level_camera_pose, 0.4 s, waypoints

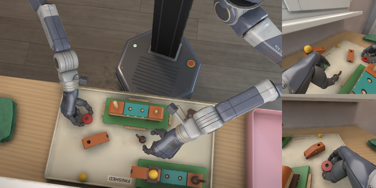R -208 1021 211, 48 82 -32, -55 0 -84, 25, tips 15 18 125, 15 72 126, 6 43 74, -10 40 66, -21 39 59. L 34 934 115, -46 85 26, 50 0 87, 25, tips 15 -19 124, 15 -74 126, 6 -43 74, -10 -40 66, -21 -39 60. Base. Camera 1053, 0 96 29, 100 0 0
R448755303548582468445500416025t500500500i500500500m500500500r500500500l500500500 L508733279454585526550500587025t500500500i500500500m500500500r500500500l500500500 B500500500

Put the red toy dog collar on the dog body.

R448750303548582469446500416008t500512498i501488497m500500497r500500497l500500497 L508745277457582538567500574025l501500499
